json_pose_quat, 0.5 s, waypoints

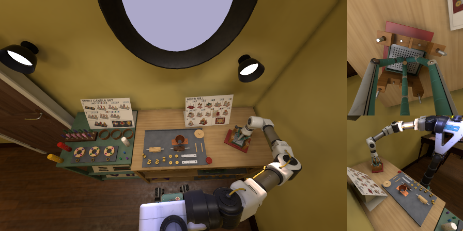R 487 -620 56, 2 -2 -100, 61 -79 3, 7, tips 0 -9 198, 7 5 199, -10 5 199. Base. Camera 44 -20 1186, 54 -4 -84, -8 -100 -1
{"arm": {"position": [0.487, -0.620, 0.056], "rotation": [0.012, 0.946, 0.323, 0.004], "gripper": 0.007, "thumb": [0.000, -0.009, 0.198], "index": [0.007, 0.005, 0.199], "middle": [-0.010, 0.005, 0.199]}, "base": [0.000, 0.000, 0.000]}

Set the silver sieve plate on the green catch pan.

{"arm": {"position": [0.487, -0.618, 0.056], "rotation": [0.012, 0.946, 0.323, 0.005], "gripper": 0.045, "thumb": [0.000, 0.017, 0.187], "index": [-0.029, -0.017, 0.178], "middle": [0.029, -0.016, 0.176]}}
